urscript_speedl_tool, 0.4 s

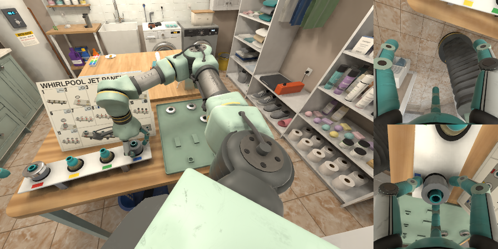R -204 470 345, 0 100 0, -2 0 100, 58, tips 0 -37 146, 32 19 147, -32 19 146. L -438 297 76, 0 100 0, 51 0 86, 142, tips 0 82 147, 71 -41 147, -71 -41 147. Base. Head -59 45. Camera 558, 0 71 71, 100 0 0

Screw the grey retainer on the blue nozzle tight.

speedl(in_tool([0.000, -0.001, 0.000, 0.00, 0.01, -1.88]), a=5) # right
rq_move(169) # right
set_thumb([0.000, 0.011, 0.000]) # right
set_index([-0.010, -0.008, 0.000]) # right
set_middle([0.010, -0.007, 0.000]) # right
speedl(in_tool([0.000, 0.000, 0.000, 0.00, 0.00, 0.00]), a=5) # left
rq_move(0) # left
set_thumb([0.000, 0.000, 0.000]) # left
set_index([0.000, 0.000, 0.000]) # left
set_middle([0.000, 0.000, 0.000]) # left
set_base([0.000, 0.000, 0.000])
set_head([0.00, 0.00])
